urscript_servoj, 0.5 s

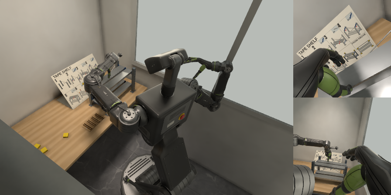R joints 155 139 -63 135 144 -95 27, 121 -320 1246, 40 65 -64, 82 6 58, 96, tips 15 -12 123, 21 106 124, 4 106 125, -13 107 122, -28 104 102. L joints 93 5 -94 64 58 -81 80, 632 3 1031, 0 0 -100, -95 -31 0, 58, tips 15 -10 124, 24 -83 125, 7 -83 126, -10 -40 65, -21 -39 59. Torso joints 456. Base. Camera -366 529 1863, 51 -52 -69, -65 -75 8
servoj([2.7091, 2.4181, -1.1002, 2.3593, 2.5104, -1.6520, 0.4715]) # right
rq_move(0) # right
set_thumb([0.015, -0.012, 0.123]) # right
set_index([0.021, 0.106, 0.124]) # right
set_middle([0.004, 0.106, 0.125]) # right
set_ring([-0.013, 0.107, 0.122]) # right
set_little([-0.028, 0.104, 0.102]) # right
servoj([1.6316, 0.0904, -1.6345, 1.1184, 1.0142, -1.4055, 1.4017]) # left
rq_move(101) # left
set_thumb([0.015, -0.010, 0.124]) # left
set_index([0.024, -0.083, 0.125]) # left
set_middle([0.007, -0.083, 0.126]) # left
set_ring([-0.010, -0.040, 0.065]) # left
set_little([-0.021, -0.039, 0.059]) # left
set_torso([0.456])
set_base([0.000, 0.000, 0.0000])

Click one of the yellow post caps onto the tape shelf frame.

servoj([2.7087, 2.4175, -1.0978, 2.3608, 2.5121, -1.6515, 0.4733]) # right
servoj([1.6473, 0.3066, -1.6198, 1.4258, 0.9998, -1.4904, 1.4941]) # left
rq_move(148) # left
set_thumb([0.015, -0.019, 0.124]) # left
set_index([0.024, -0.074, 0.125]) # left
set_middle([0.006, -0.074, 0.125]) # left
set_ring([-0.010, -0.040, 0.066]) # left
set_little([-0.021, -0.039, 0.060]) # left
set_base([0.000, 0.000, 0.0002])
